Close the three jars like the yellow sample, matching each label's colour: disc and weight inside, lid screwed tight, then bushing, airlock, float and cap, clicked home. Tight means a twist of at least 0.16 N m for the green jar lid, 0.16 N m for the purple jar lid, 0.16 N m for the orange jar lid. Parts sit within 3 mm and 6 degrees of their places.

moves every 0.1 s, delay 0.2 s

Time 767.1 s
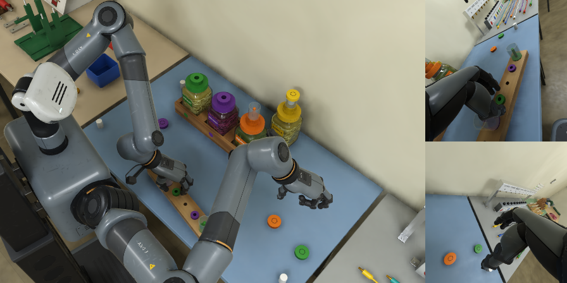C554 R561738383500600500599500485085t517496624i528597625m506598624r487540566e490701308 L476789416500600500400500507032t517477623i526429625m506429625r487460567e436687488

L500502500t500497500i500504500m500505500r500500501
L500501500500499500500t500497500i500505500m500505500
Lt500497500i500505500m500505500
L500500500500500500500t500497500i500505500m500502500
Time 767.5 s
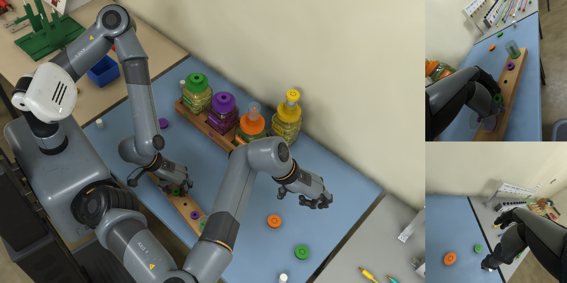C554 R560738383500600500599500485085t517496624i528597625m506598624r487540566e490701308 L476791416500600500400500506022t517473623i525434625m506435625r487460566e437688488

Lt500501500i499505500m500500499
Lt500498500i500501500m500502499
Lt500494499i500502499m500505499r500500498
L499500500t501491498i500502499m500505499r500500497
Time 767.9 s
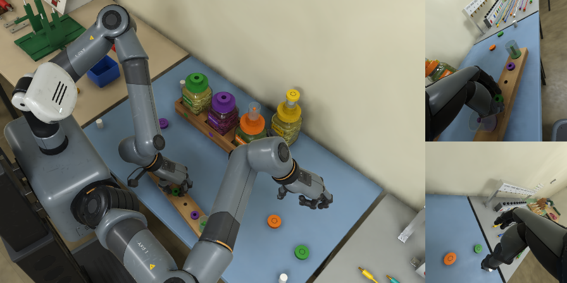C554 R561738383500600500599500485085t517496624i528597625m506598624r487540566e490701308 L476791416500600500400500506019t517473624i525438625m506436625r487460567e437688488

L499498500t500495499m500503499r500500497
L500497500r500500497
L500494500r500500497
L500489500r500500497
L500481502500499500500
